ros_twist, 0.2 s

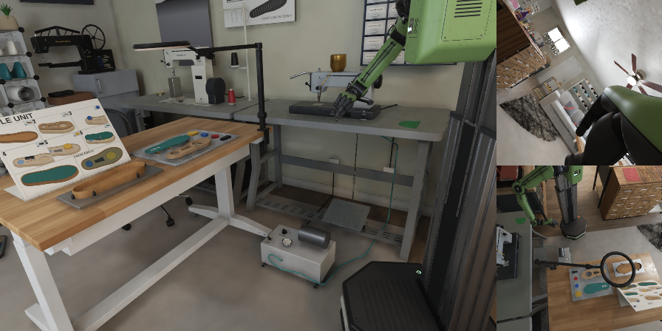R 265 -380 132, 54 44 -71, 14 79 60, 16, tips 15 25 125, 15 68 125, 6 44 74, -10 40 66. Base. Camera 429 953 464, 16 -91 -38, -99 -15 -7

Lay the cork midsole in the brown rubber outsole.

twist: {linear: {x: 0.000, y: 0.000, z: 0.000}, angular: {x: 0.00, y: 0.00, z: 0.00}}
gripper: {position: 0.016}
thumb: {thumb_x: 0.000, thumb_y: 0.000, thumb_z: 0.000}
index: {index_x: 0.000, index_y: 0.000, index_z: 0.000}
middle: {middle_x: 0.000, middle_y: 0.000, middle_z: 0.000}
ring: {ring_x: 0.000, ring_y: 0.000, ring_z: 0.000}
cmd_vel: {linear: {x: 0.281, y: 0.001}, angular: {z: 0.02}}
